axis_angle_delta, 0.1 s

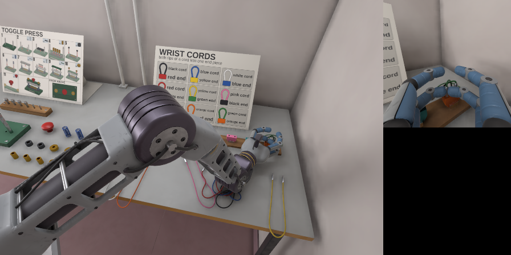R 1154 93 67, 95 31 0, 31 -95 1, 18, tips 18 -11 141, 18 22 145, -18 8 130, -18 -9 131. Camera 601 -259 622, 38 63 -67, 87 -49 3

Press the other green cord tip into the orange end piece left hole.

position: 0.0 0.0 -0.5; rotation: -0.08 1.00 0.05 0.6; gripper: 1.8; thumb: 0.0 0.1 0.0; index: 0.0 0.1 0.1; middle: 0.0 -1.6 -1.0; ring: 0.0 1.6 -1.0
